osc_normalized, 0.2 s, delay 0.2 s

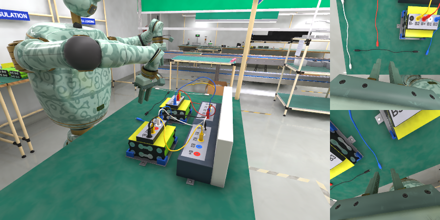R 419 -16 146, -27 8 -96, -29 -96 0, 32. L 368 344 249, 14 -3 -99, -20 -98 0, 23. Base. Camera 752 -695 431, -29 86 -41, 95 32 1

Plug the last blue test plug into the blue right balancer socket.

[-0.056, 0.058, -0.068, 0.082, 0.180, -0.116, 0.43, 0.000, 0.000, 0.000, 0.000, 0.000, 0.000, 0.58, 0.000, 0.000, 0.000]
